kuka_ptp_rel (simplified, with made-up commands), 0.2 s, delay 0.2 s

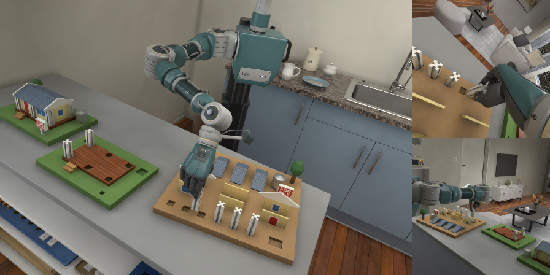R joints 86 39 -95 80 52 -67 72, 695 -194 960, 1 -1 -100, 94 -35 1, 7, tips 15 30 124, 15 61 125, 6 44 71, -10 41 64, -21 39 58. Torso joints 723. Base. Camera 1323 -265 1538, -85 9 -53, 1 99 15

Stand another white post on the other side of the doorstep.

PTP_REL {A1 0.72, A2 6.38, A3 -0.50, A4 2.96, A5 0.77, A6 1.43, A7 -1.89}
GRIP(2.6)
